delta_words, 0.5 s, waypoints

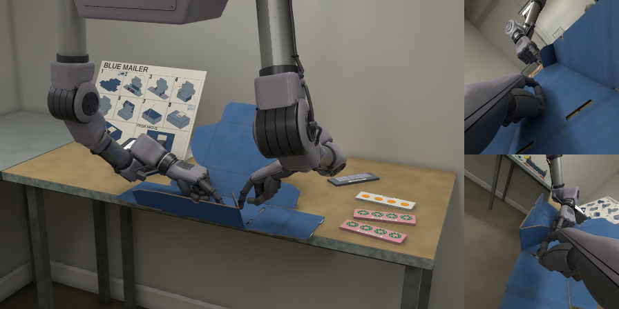R 86 575 1292, 1 100 0, -83 1 56, 0, tips 33 79 94, 26 109 121, 5 40 64, -11 37 58, -27 36 54. L -67 630 1431, 41 91 -9, -82 41 40, 0, tips 33 -79 92, 26 -110 121, 5 -41 64, -11 -37 59, -27 -36 55. Base. Camera 1415, 0 32 95, 100 -1 0

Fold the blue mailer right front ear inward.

R left 26 down 3 near 2 ccw 6t500500500i500502499m500500500r500500500l500500500 L left 2 down 7 near 3 tipaway 1 tipleft 1t501509509i500504501m500500500r500501501l500500500 B500500500
